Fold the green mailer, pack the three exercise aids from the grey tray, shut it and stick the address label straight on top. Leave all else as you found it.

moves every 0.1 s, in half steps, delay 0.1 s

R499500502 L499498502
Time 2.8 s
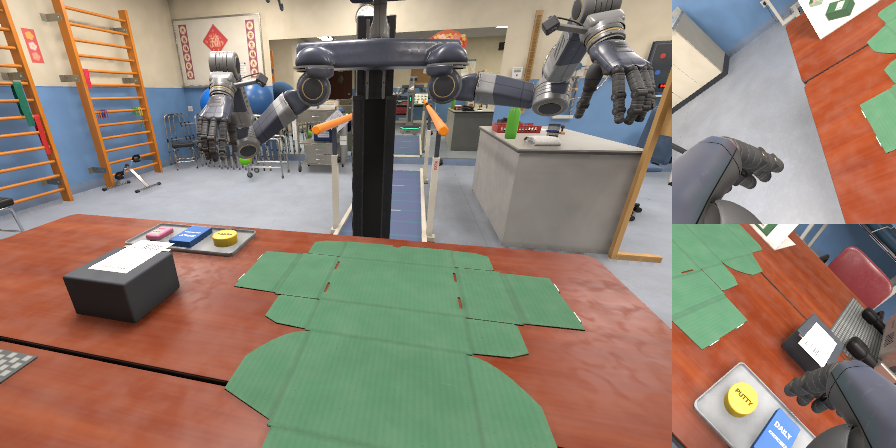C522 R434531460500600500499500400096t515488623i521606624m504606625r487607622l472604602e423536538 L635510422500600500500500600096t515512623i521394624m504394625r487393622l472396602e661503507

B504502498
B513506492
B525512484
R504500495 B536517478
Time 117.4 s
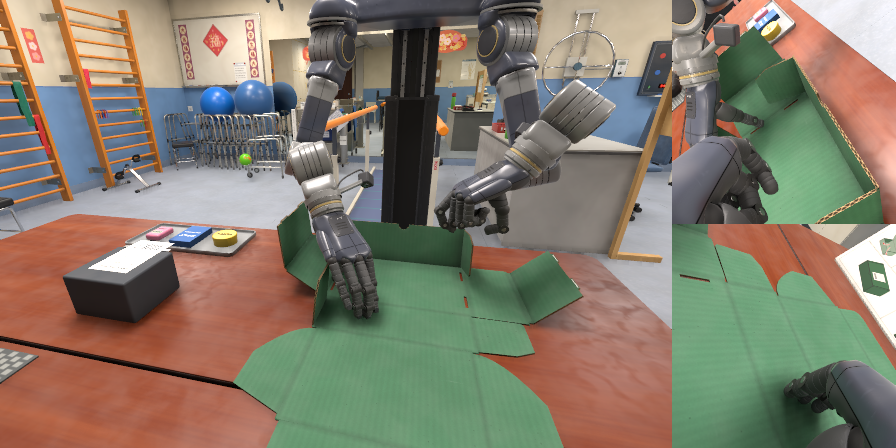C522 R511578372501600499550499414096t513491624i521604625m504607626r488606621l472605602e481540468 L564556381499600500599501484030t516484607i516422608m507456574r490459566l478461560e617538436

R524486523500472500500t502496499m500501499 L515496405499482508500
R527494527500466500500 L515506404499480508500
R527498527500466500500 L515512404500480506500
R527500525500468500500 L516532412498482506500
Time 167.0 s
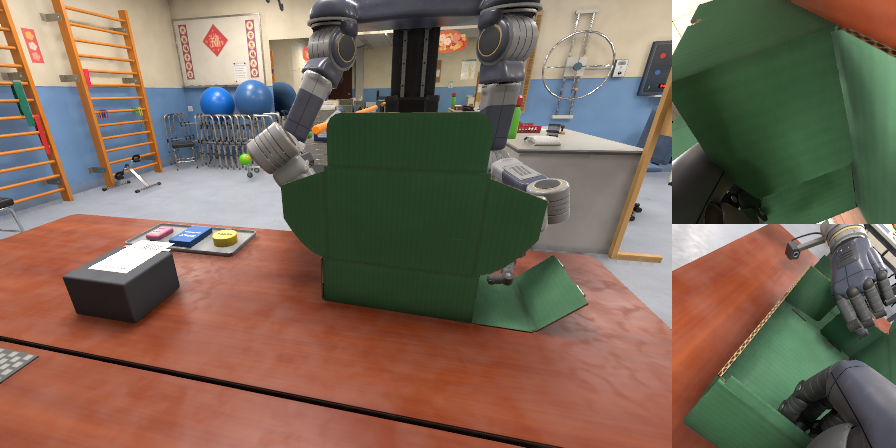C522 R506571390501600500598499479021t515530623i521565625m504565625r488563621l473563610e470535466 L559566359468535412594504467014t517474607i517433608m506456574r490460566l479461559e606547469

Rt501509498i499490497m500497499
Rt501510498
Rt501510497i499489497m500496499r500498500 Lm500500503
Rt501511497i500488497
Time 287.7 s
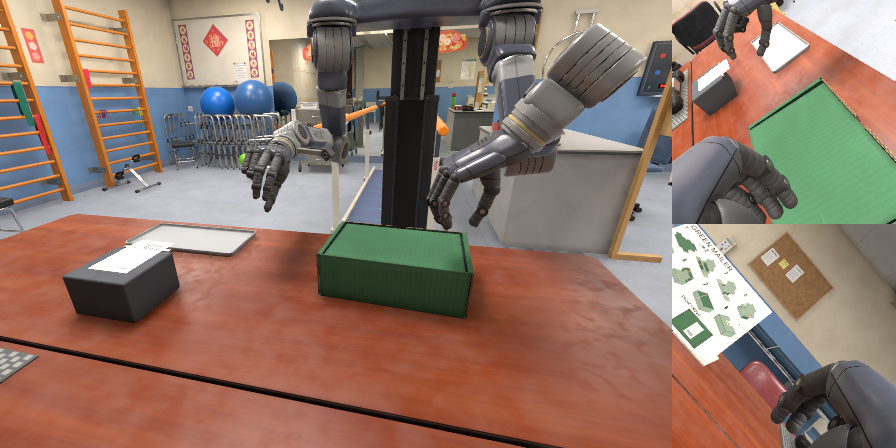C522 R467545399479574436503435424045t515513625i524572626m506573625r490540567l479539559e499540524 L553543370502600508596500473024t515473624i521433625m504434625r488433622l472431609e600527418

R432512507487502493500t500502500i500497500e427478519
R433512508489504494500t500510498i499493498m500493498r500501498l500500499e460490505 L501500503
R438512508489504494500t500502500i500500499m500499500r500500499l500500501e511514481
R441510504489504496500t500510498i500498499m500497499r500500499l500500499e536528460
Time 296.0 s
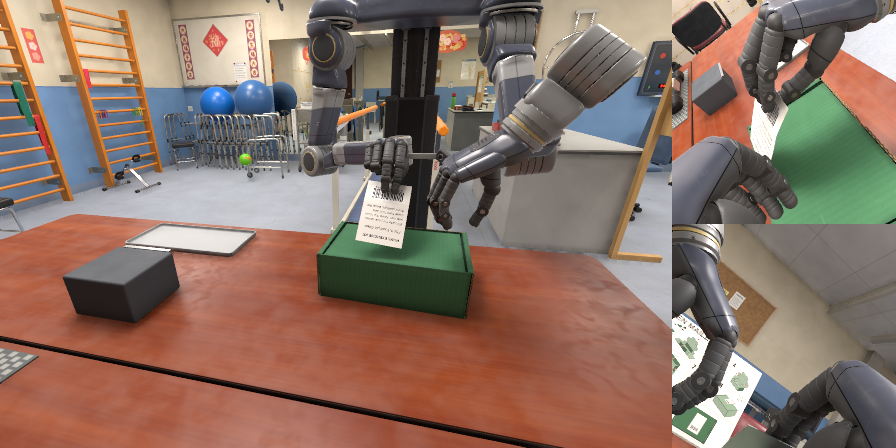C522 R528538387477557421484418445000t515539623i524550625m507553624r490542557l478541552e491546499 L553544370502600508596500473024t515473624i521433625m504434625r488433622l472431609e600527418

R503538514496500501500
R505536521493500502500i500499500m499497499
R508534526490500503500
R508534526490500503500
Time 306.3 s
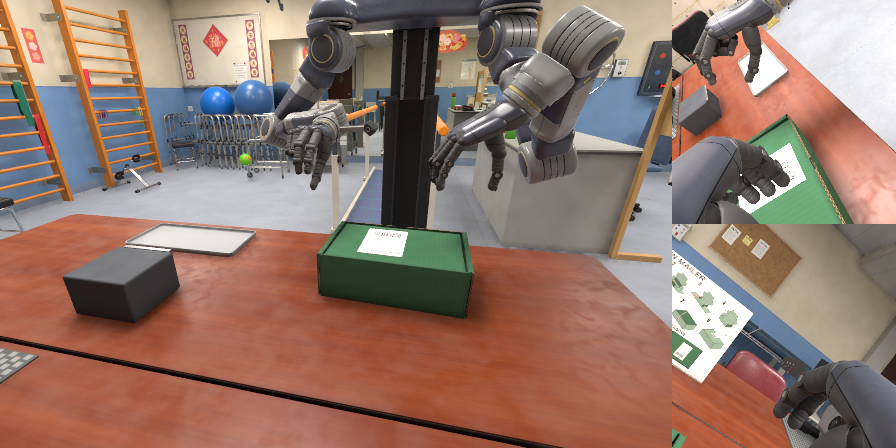C522 R491535405482576438479435427050t514514624i523579625m506579625r491540566l479539560e457526518 L564534390502600508596500472070t515496625i521411626m504411625r487410622l472409608e616532425

L570482489e567472496
L539488493e537482498
hold
hold
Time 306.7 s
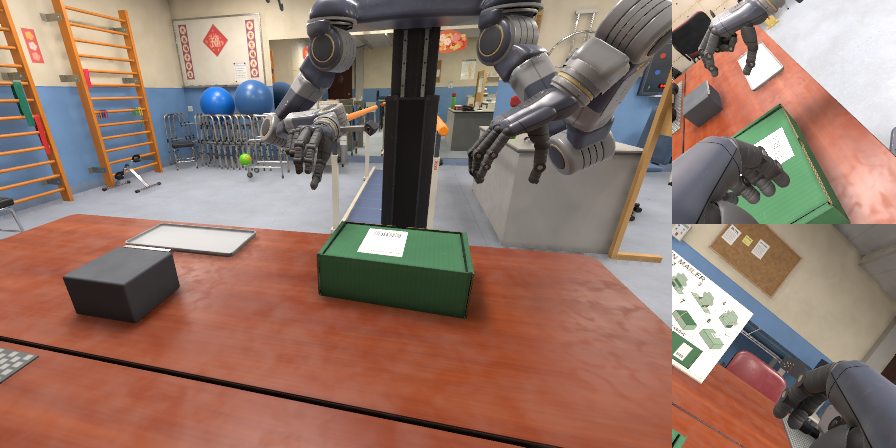C522 R491535405482576438479435427050t514514624i523579625m506579625r491540566l479539560e457526518 L577531387502600508596500473070t515496625i521411626m504411625r487410622l472409608e630526424

hold
hold
L501500503
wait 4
L502500501
hold
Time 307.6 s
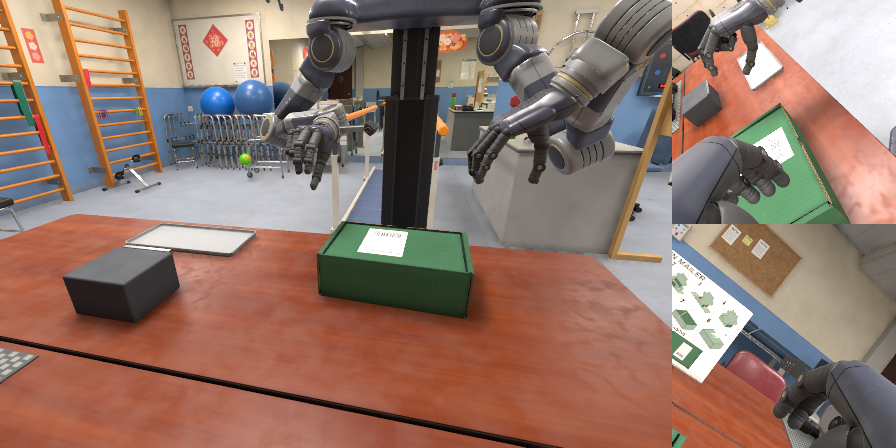C522 R491535405482576438479435427050t514514624i523579625m506579625r491540566l479539560e457526518 L576531387502600508596500472070t515496625i521411626m504411625r487410622l472409608e630526424

L499500502
hold
hold
hold
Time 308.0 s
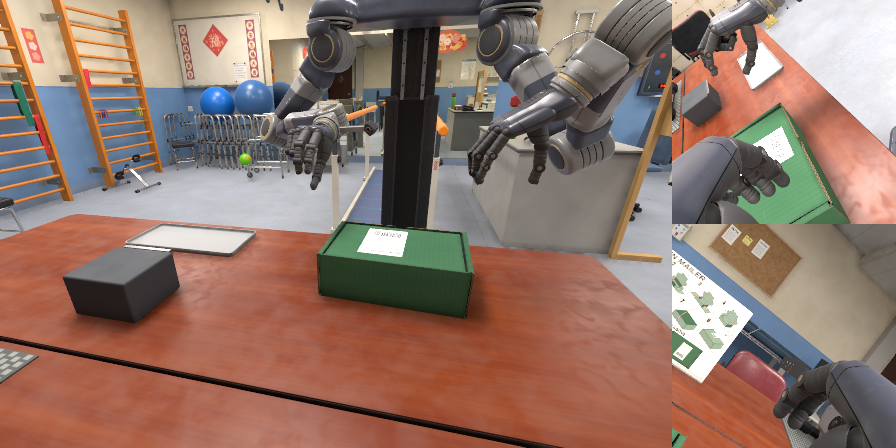C522 R491535405482576438479435427050t514514624i523579625m506579625r491540566l479539560e457526518 L576531387502600508596500473070t515496625i521411626m504411625r487410622l472409608e630526424

hold
hold
hold
hold
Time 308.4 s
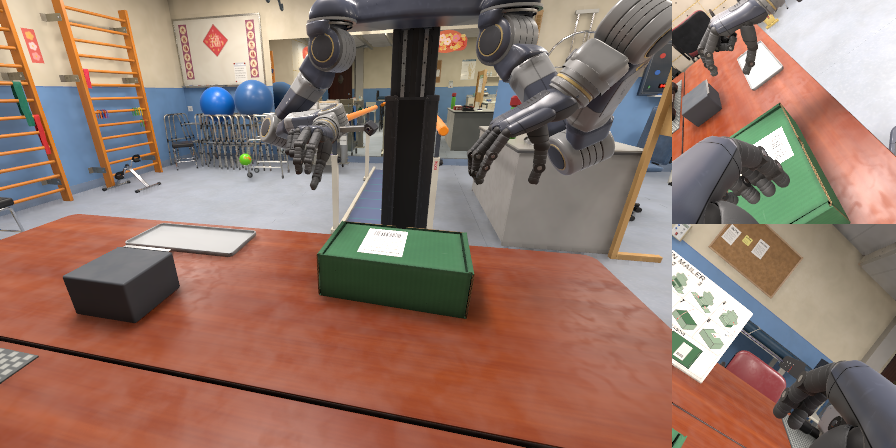C522 R491535405482576438479435427050t514514624i523579625m506579625r491540566l479539560e457526518 L576531387502600508596500473070t515496625i521411626m504411625r487410622l472409608e630526424

hold
hold
hold
hold
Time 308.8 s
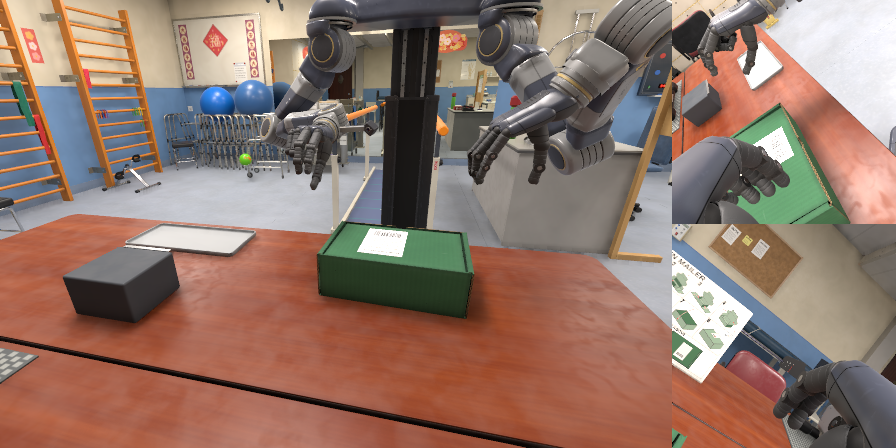C522 R491535405482576438479435427050t514514624i523579625m506579625r491540566l479539560e457526518 L576531387502600508596500473070t515496625i521411626m504411625r487410622l472409608e630526424

done
